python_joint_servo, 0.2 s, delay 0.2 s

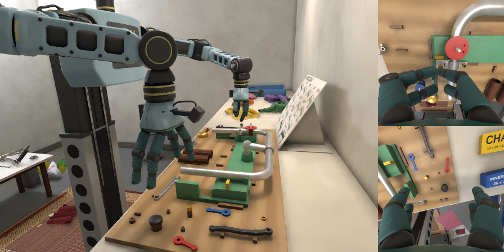R joints 80 83 -92 115 -97 80 -42, 397 -376 164, -1 0 -100, -26 -96 0, 112, tips 19 -66 131, 19 66 131, -19 66 131, -19 -66 131. L joints 77 50 -95 94 -99 76 -45, 489 227 115, 0 0 -100, -1 -100 0, 0, tips 2 1 132, 19 -14 108, -19 -13 109, -19 13 109. Torso joints 749. Base. Camera 585 -776 364, -31 91 -26, 95 30 -6
right.servo_j([1.399, 1.450, -1.610, 2.014, -1.684, 1.398, -0.729])
right.gripper.move(0.112)
right.move_thumb(0.019, -0.066, 0.131)
right.move_index(0.019, 0.066, 0.131)
right.move_middle(-0.019, 0.066, 0.131)
right.move_ring(-0.019, -0.066, 0.131)
left.servo_j([1.343, 0.873, -1.649, 1.645, -1.734, 1.325, -0.788])
left.gripper.move(0.000)
left.move_thumb(0.002, 0.001, 0.132)
left.move_index(0.019, -0.014, 0.108)
left.move_middle(-0.019, -0.013, 0.109)
left.move_ring(-0.019, 0.013, 0.109)
torso.move(0.749)
base.move(0.000, 0.000, 0.000)

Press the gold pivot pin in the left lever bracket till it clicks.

left.servo_j([1.328, 0.864, -1.655, 1.631, -1.743, 1.308, -0.789])
left.move_thumb(0.001, -0.001, 0.132)
left.move_index(0.019, -0.013, 0.105)
left.move_middle(-0.019, -0.013, 0.106)
left.move_ring(-0.019, 0.013, 0.106)
